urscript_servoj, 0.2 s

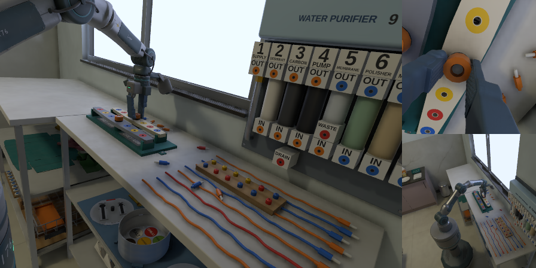R joints -41 53 62 0 65 107, 561 469 906, 0 1 -100, 91 42 0, 30. Torso joints 134. Base. Camera 292 -493 1197, 50 80 -33, 87 -48 15
servoj([-0.7227, 0.9165, 1.0816, 0.0046, 1.1364, 1.8592])
rq_move(169)
set_torso([0.134])
set_base([0.000, 0.000, 0.0000])

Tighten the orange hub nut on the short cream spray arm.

servoj([-0.7194, 0.9180, 1.0807, -0.0050, 1.1398, 2.0781])
rq_move(185)
set_base([0.000, 0.000, 0.0002])
